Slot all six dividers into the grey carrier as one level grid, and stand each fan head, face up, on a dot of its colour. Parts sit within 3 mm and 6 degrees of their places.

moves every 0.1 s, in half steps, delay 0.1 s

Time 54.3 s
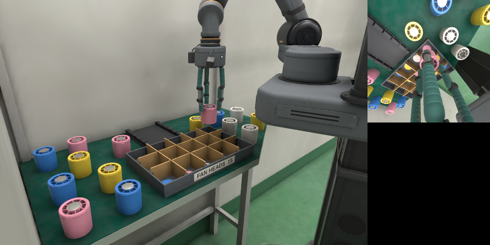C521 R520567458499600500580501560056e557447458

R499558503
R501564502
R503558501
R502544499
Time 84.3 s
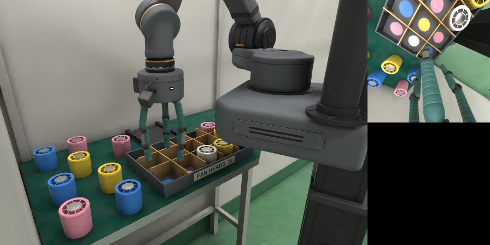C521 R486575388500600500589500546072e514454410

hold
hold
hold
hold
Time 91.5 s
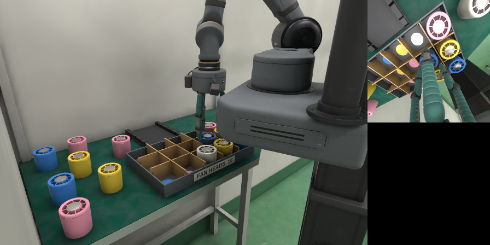C521 R517581434499600499568501573064e535452433

R538468555500500500508e566482522
R552482578e555490536
R560494590e546496543
R559500594
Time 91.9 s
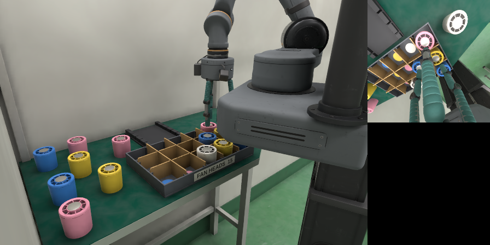C521 R526575447499600499568502573072e548448438

R560502591
R560506590
R552510578503500497500
R536514556
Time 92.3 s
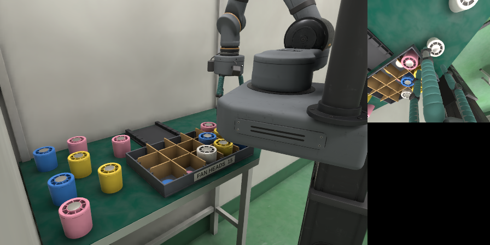C521 R539575466499600499568502573072e557448449

R521512531
R509506514
hold
hold
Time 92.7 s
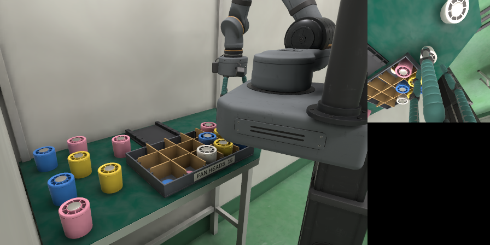C521 R542577472500600500568500573072e559450454

hold
R500516500
R501534502
R501540502
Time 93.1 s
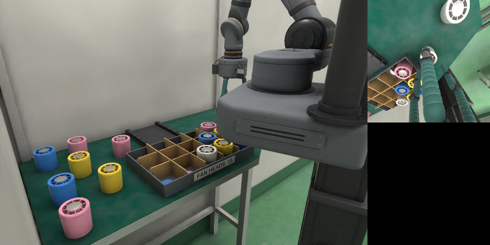C521 R543580472500600500568500573072e558451454

R500534500500500500479
R500522500
hold
R500502500
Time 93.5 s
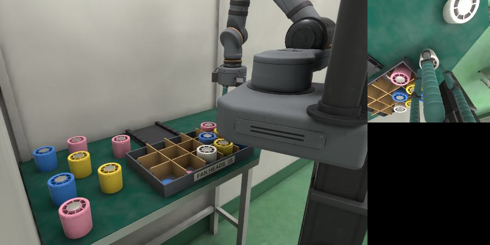C521 R542586472500600500568500573060e554456459

hold
hold
R499498498500500500493
R499482498500500500504
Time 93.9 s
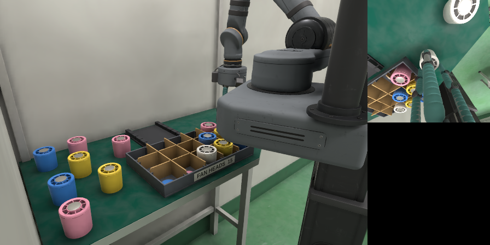C521 R542586472500600500568500573056e554456459

R500462500
R495442497
R487430494
R473432482
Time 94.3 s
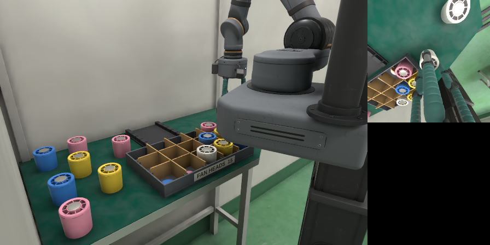C521 R542576472500600500568500573056e558451454

R456446470
R439466457
R426484449e469496477
R418496445e461506479
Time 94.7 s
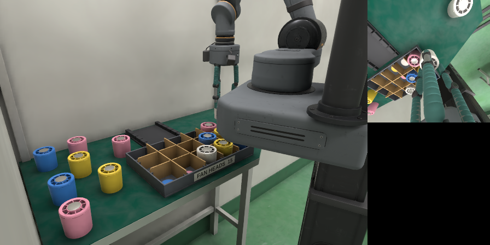C521 R532566464500600501568499573056e559444445

R415500442e451508485
R419500443
R423502448
R442504458499500503500
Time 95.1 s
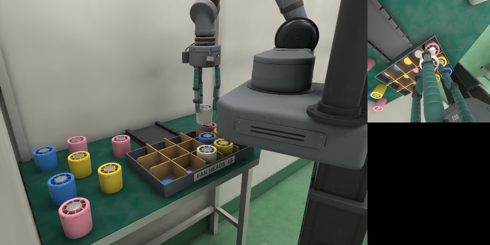C521 R514566452501600501568499573056e549446441

R461502473
R481500487
hold
hold
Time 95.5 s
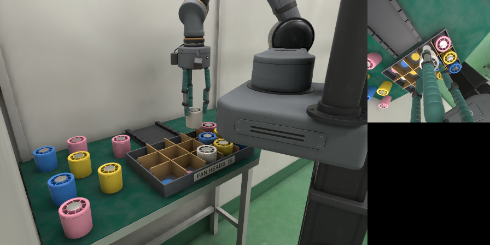C521 R507566447500600500568500573056e543447440

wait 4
R501500502
hold
hold
hold
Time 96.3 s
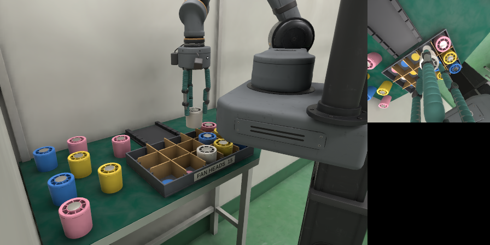C521 R507567448499600500568500573056e543447440

R500520500
R500542500502500499500
R500560500
R500566500
